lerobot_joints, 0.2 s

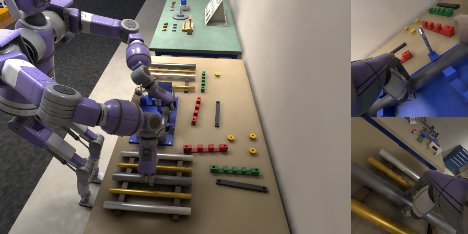R joints 113 39 -123 75 68 -81 136, 550 -363 34, 0 0 -100, 0 -100 0, 14, tips 15 26 124, 16 67 125, 6 44 66, -10 41 58. L joints 100 20 -102 91 37 -67 87, 558 -1 46, 0 -1 -100, -100 1 0, 15, tips 14 -26 124, 15 -67 125, 6 -45 62, -10 -43 56. Torso joints 444. Base. Camera 677 -819 784, -6 73 -68, 100 8 0
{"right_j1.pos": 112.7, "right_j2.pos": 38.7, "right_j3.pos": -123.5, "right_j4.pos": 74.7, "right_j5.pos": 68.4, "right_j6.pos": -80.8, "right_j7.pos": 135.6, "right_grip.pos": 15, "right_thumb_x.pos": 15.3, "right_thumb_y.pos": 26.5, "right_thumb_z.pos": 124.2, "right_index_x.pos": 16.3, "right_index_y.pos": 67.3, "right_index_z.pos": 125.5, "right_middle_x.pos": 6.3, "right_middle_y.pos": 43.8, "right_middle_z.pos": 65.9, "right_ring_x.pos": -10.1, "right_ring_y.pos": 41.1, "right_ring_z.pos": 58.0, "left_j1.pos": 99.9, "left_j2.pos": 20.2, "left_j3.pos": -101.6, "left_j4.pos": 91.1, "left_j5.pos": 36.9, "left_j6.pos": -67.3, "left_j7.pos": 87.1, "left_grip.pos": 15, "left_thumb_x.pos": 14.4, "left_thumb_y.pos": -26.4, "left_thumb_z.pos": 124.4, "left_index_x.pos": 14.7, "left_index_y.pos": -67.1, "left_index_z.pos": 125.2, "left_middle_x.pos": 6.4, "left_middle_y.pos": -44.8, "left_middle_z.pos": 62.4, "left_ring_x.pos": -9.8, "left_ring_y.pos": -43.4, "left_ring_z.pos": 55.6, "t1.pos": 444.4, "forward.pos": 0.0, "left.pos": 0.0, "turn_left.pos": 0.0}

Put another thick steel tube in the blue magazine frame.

{"right_j1.pos": 113.9, "right_j2.pos": 39.5, "right_j3.pos": -123.2, "right_j4.pos": 76.2, "right_j5.pos": 68.4, "right_j6.pos": -81.9, "right_j7.pos": 135.4, "right_grip.pos": 0, "right_thumb_x.pos": 18.0, "right_thumb_y.pos": 51.4, "right_thumb_z.pos": 116.2, "right_index_x.pos": 19.1, "right_index_y.pos": 43.5, "right_index_z.pos": 117.4, "right_middle_x.pos": 6.3, "right_middle_y.pos": 43.7, "right_middle_z.pos": 64.0, "right_ring_x.pos": -10.1, "right_ring_y.pos": 41.3, "right_ring_z.pos": 57.5, "left_j1.pos": 99.6, "left_j2.pos": 20.2, "left_j3.pos": -101.6, "left_j4.pos": 91.0, "left_j5.pos": 36.4, "left_j6.pos": -67.1, "left_j7.pos": 87.2, "left_grip.pos": 0, "left_thumb_x.pos": 14.4, "left_thumb_y.pos": -33.3, "left_thumb_z.pos": 123.4, "left_index_x.pos": 15.7, "left_index_y.pos": -61.1, "left_index_z.pos": 124.2, "left_middle_x.pos": 6.4, "left_middle_y.pos": -44.8, "left_middle_z.pos": 62.3, "left_ring_x.pos": -9.8, "left_ring_y.pos": -43.5, "left_ring_z.pos": 55.6, "t1.pos": 444.5, "forward.pos": 0.0, "left.pos": 0.0, "turn_left.pos": 0.0}
